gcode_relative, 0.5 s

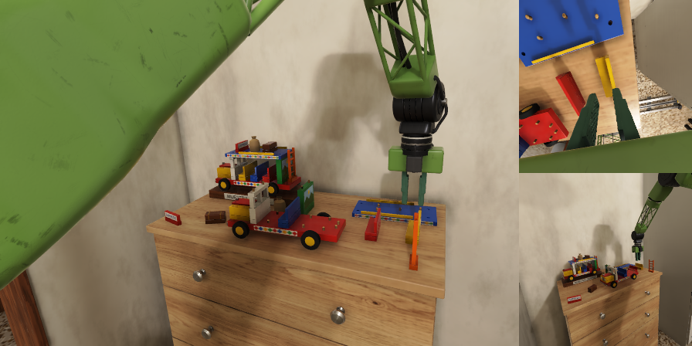R 944 -190 84, -1 0 -100, 2 -100 0, 24. Base. Camera 148 -239 391, 83 49 -27, 49 -87 -8

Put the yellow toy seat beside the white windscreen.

G91 G1 X3.5 Y-12.6 Z-19.3 A-0.1 B-0.1 C0.0 S24.0
